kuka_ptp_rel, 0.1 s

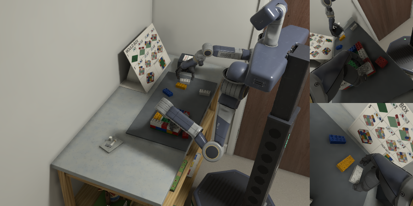R joints 58 53 -86 92 48 -58 8, 539 -196 50, 0 0 -100, 91 41 0, 71, tips 15 4 124, 24 90 125, 6 90 125, -10 40 66, -22 39 60. L joints 89 36 -79 105 74 -98 -70, 349 250 57, -1 0 -100, -17 99 0, 30, tips 15 -24 124, 23 -69 125, 6 -69 125, -10 -42 56, -22 -42 50. Torso joints 603. Base. Camera -301 1440 1269, 43 -66 -62, -83 -56 3

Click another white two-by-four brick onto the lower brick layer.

R: GRIP(71.3)
L: PTP_REL {A1 0.01, A2 0.52, A3 0.99, A4 0.94, A5 0.67, A6 -0.46, A7 0.93}
L: GRIP(35.9)
L: SET_thumb({thumb_x -0.1, thumb_y 1.9, thumb_z 0.1})
L: SET_index({index_x -0.1, index_y -2.0, index_z 0.1})
L: SET_middle({middle_x 0.0, middle_y -2.0, middle_z 0.0})
